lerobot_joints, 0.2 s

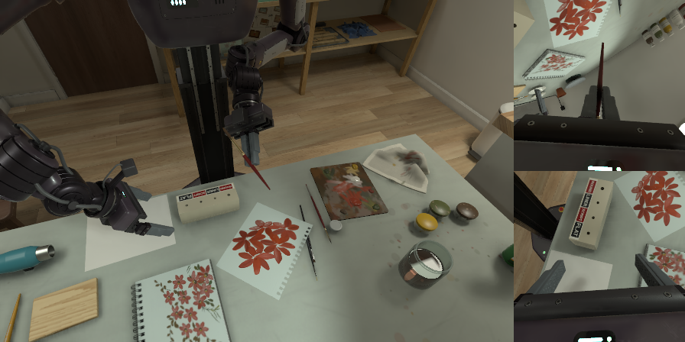R joints 52 57 -74 94 -69 13 8, 396 -189 114, -21 52 -83, 93 37 0, 110. L joints -30 19 -49 130 46 -23 -51, 378 47 204, 88 -16 -45, 40 75 53, 8. Torso joints 795. Base. Camera 808 -70 658, -64 19 -74, 28 96 1
{"right_j1.pos": 52.0, "right_j2.pos": 57.4, "right_j3.pos": -74.2, "right_j4.pos": 93.5, "right_j5.pos": -68.7, "right_j6.pos": 13.3, "right_j7.pos": 8.0, "right_grip.pos": 100, "left_j1.pos": -30.1, "left_j2.pos": 18.6, "left_j3.pos": -49.3, "left_j4.pos": 130.0, "left_j5.pos": 46.1, "left_j6.pos": -23.4, "left_j7.pos": -50.5, "left_grip.pos": 7, "t1.pos": 795.0, "forward.pos": 0.0, "left.pos": 0.0, "turn_left.pos": 0.0}

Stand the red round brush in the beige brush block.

{"right_j1.pos": 52.0, "right_j2.pos": 57.4, "right_j3.pos": -74.2, "right_j4.pos": 93.5, "right_j5.pos": -68.7, "right_j6.pos": 13.3, "right_j7.pos": 8.0, "right_grip.pos": 100, "left_j1.pos": -32.9, "left_j2.pos": 19.2, "left_j3.pos": -49.1, "left_j4.pos": 130.8, "left_j5.pos": 43.6, "left_j6.pos": -23.1, "left_j7.pos": -41.1, "left_grip.pos": 0, "t1.pos": 795.0, "forward.pos": 0.0, "left.pos": 0.0, "turn_left.pos": 0.0}
